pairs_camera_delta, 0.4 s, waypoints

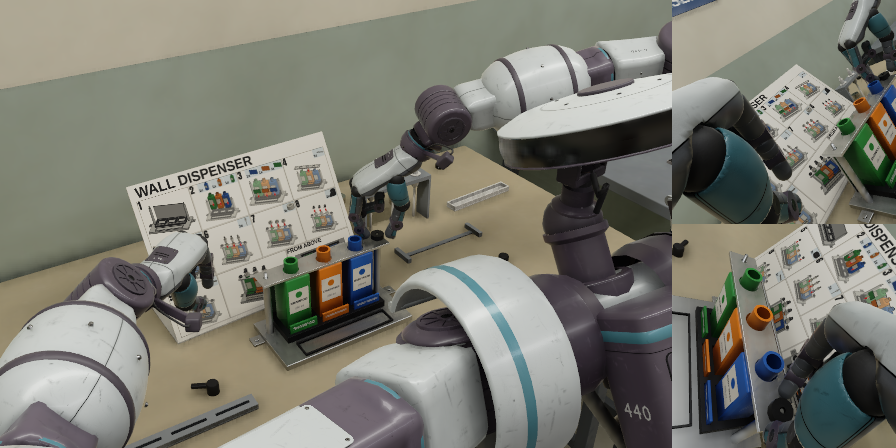R 79 11 1352, 5 85 53, -100 1 7, 13, tips 22 35 153, 23 82 154, 8 55 80. L -208 103 1104, 12 48 87, -18 87 -46, 4, tips 21 -41 153, 24 -76 155, 8 -54 93. Base. Camera 1671, -2 -85 -52

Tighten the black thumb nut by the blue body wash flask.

R: position x=-2 y=-2 z=+1 rotation rx=-2.2 ry=-27.2 rz=-16.3 grip=+1 thumb thumb_x=+0 thumb_y=-1 thumb_z=+0 index index_x=+0 index_y=+0 index_z=+1 middle middle_x=+0 middle_y=-1 middle_z=+11 | L: position x=+0 y=+0 z=+0 grip=+1 thumb thumb_x=+0 thumb_y=-1 thumb_z=+0 index index_x=+0 index_y=+0 index_z=+0 middle middle_x=+0 middle_y=+0 middle_z=+0 | base forward=+0 left=+0 turn_left=+0.0
